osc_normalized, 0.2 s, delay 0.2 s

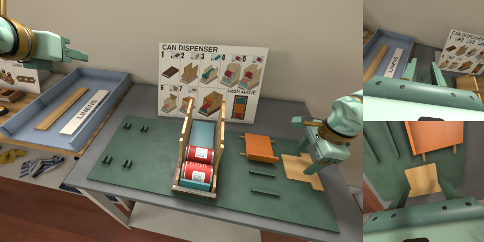R 491 -312 65, 1 1 -100, 100 0 1, 76. L 503 367 325, 82 1 -57, 2 -100 0, 36. Base. Camera 163 16 507, 67 14 -73, 20 -98 0

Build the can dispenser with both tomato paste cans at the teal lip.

[0.001, 0.001, 0.001, -0.005, -0.001, 0.000, -0.39, 0.000, 0.000, 0.000, 0.000, 0.000, 0.000, 0.35, 0.000, 0.000, 0.000]
